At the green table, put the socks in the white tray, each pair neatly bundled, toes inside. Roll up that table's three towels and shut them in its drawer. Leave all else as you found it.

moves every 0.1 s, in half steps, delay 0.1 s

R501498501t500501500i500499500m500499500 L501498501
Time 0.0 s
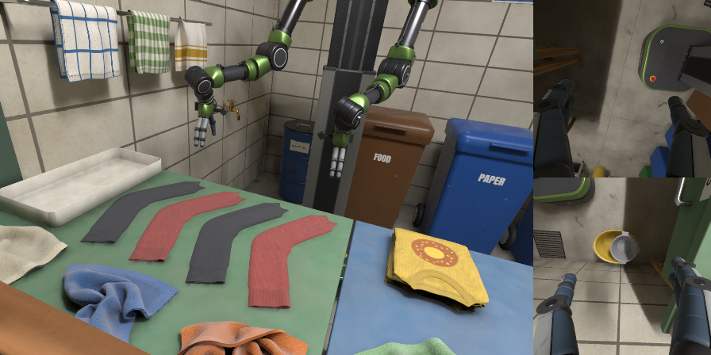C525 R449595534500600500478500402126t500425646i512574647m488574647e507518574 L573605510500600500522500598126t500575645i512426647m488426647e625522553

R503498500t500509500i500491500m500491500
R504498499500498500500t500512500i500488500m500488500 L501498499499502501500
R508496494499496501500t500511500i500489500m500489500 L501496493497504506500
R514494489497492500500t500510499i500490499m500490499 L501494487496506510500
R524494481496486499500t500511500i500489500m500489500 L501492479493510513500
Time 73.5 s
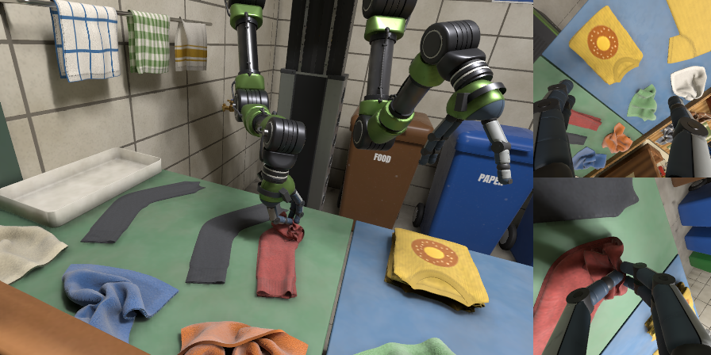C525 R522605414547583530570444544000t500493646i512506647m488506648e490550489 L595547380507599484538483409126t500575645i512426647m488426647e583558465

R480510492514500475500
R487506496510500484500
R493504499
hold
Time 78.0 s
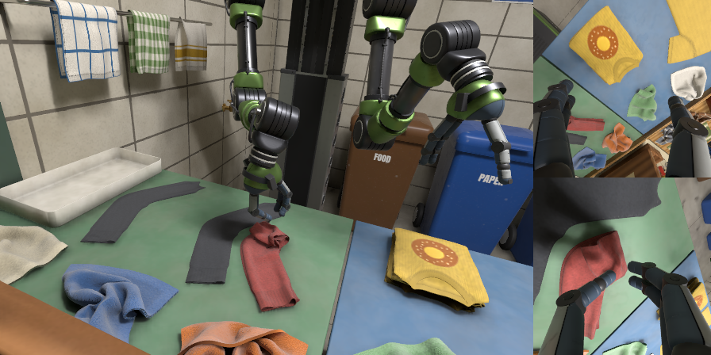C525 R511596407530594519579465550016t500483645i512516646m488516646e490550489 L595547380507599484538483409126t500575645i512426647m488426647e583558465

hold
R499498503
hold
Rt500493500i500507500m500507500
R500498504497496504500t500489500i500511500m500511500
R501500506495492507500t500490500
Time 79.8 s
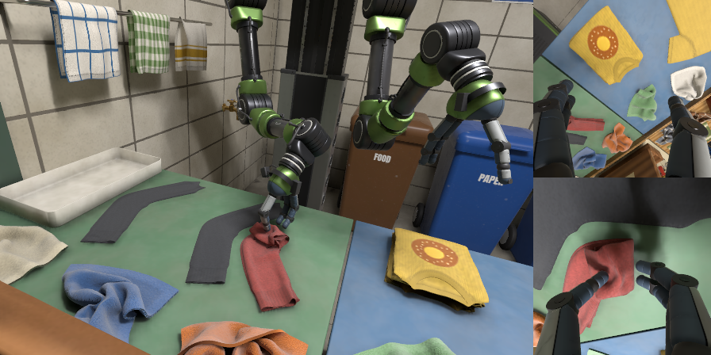C525 R513610411490599491572514568038t500472645i512527647m488527646e494557506 L595547380507599484538483409126t500575645i512426647m488426647e583558465

hold
hold
hold
hold
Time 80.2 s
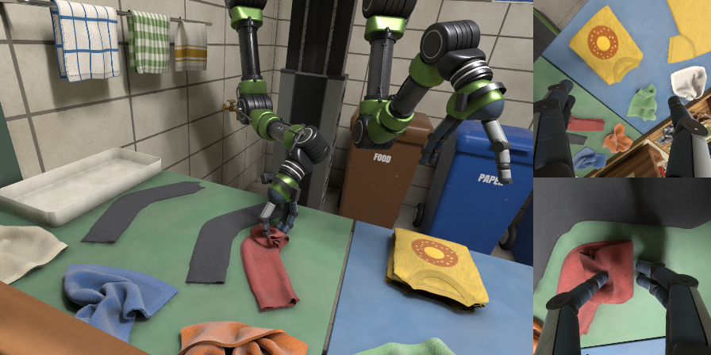C525 R513612411490599490572514568038t500472645i512527647m488527646e494557506 L595547380507599484538483409126t500575645i512426647m488426647e583558465

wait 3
Rt500504500i500495500m500495500
R496502502
Rt500504500i500495500
R496502500t500504500i500495500m500495500
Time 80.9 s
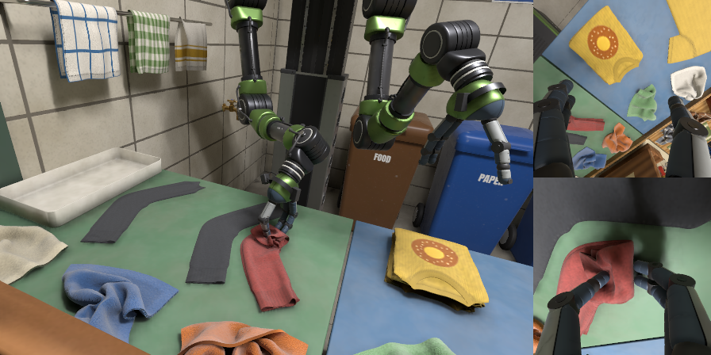C525 R513612411490599490572515568031t500475645i512523647m488523646e494557506 L595547380507599484538483409126t500575645i512426647m488426647e583558465

Rt500504500i500495500
Rt500504500i500495500m500495500
R496502502t500504500i500495500m500495500
R496502502t500505500i500495500m500495500
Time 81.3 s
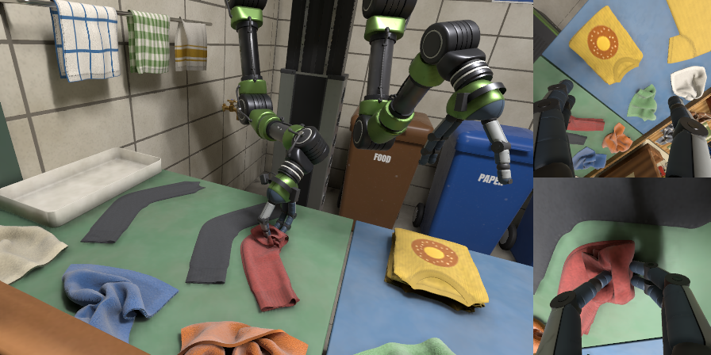C525 R513612410490599490572515568023t500477645i512517647m488518646e494557506 L595547380507599484538483409126t500575645i512426647m488426647e583558465

R496502500i500495500m500495500
Rt500505500i500495500m500495500
R496504502t500505500i500495500m500495500
R496504502t500505500i500495500m500495500
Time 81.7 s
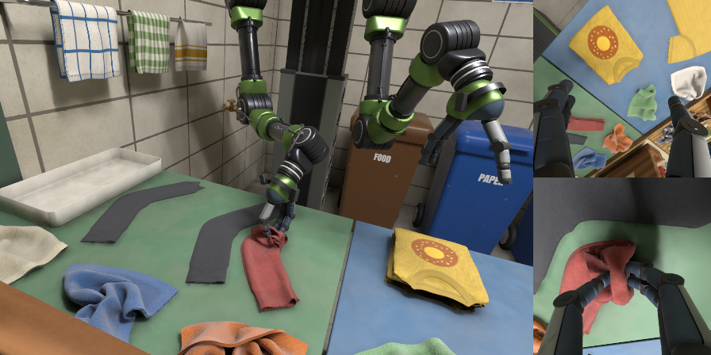C525 R512612410490599490572515568015t500481646i512512647m488513647e494557506 L595547380507599484538483409126t500575645i512426647m488426647e583558465

R496504502t500500499i500495500m500495500
Rt500499500i500494500m500495500
Ri500494500m500494500
Ri500493499m500494499
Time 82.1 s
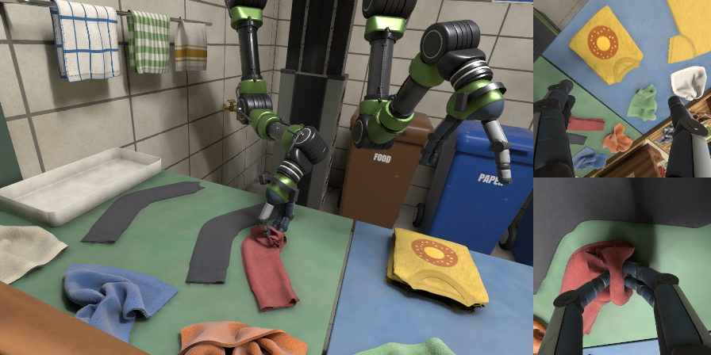C525 R512612410490599490572515568010t500480645i512508648m488508647e494557506 L595547380507599484538483409126t500575645i512426647m488426647e583558465

Ri500493499m500494499
Rm500494499
Rt500504499i500496498m500497499
Rt500509497i500493496m500494497
Rt500513496i500490495m500491496
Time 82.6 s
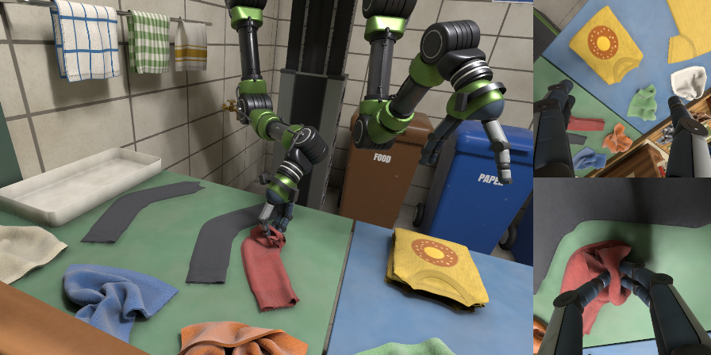C525 R512612410490599490572515568005t500481645i512503647m488504647e494557506 L595547380507599484538483409126t500575645i512426647m488426647e583558465

Rt500512496
Rm500492496
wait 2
R499498503503500496500
R498490501508498494500
R499476498513494486500
R499464494518490482500
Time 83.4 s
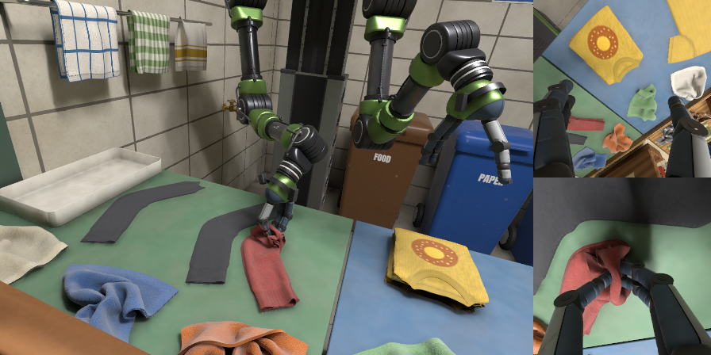C525 R512611410493599493571510569005t500481645i512503647m488503646e493557505 L595547380507599484538483409126t500575645i512426647m488426647e583558465

R500458491521486480500
R500456487523482479500
R502458483523476479500
R502462481524470481500
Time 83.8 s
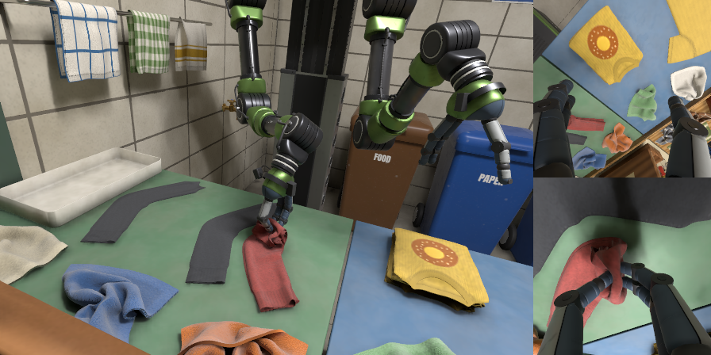C525 R513605408504600505565494576005t500482645i512503647m488504647e493555500 L595547380507599484538483409126t500575645i512426647m488426647e583558465

R501468477522464482500
R501472475519462485500
R501480479515468490500
R499486485512476492500
